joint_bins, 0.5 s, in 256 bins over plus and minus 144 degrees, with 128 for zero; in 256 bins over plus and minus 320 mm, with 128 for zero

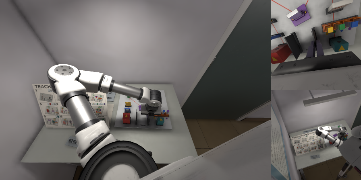R joints -25 104 106 139 99 70 -93, 495 -212 67, 9 -3 -99, -38 -93 0, 7. Torso joints 683. Base. Head -20 48. Camera 244 -27 653, 63 -23 -74, -34 -94 0

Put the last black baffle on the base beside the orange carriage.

127 129 127 128 127 128 129 32 128 128 128 128 128 128
